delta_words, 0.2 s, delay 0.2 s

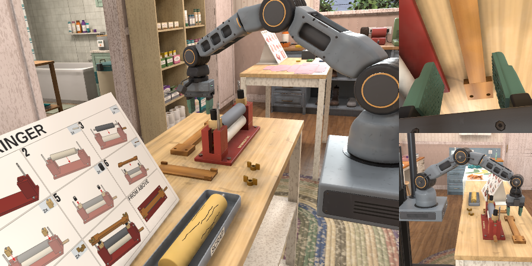R -14 314 1125, 1 100 0, -92 1 39, 56. Base. Camera 420, -2 34 94, 100 6 0

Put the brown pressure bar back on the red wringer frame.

R left 7 down 29 near 1 tipaway 0
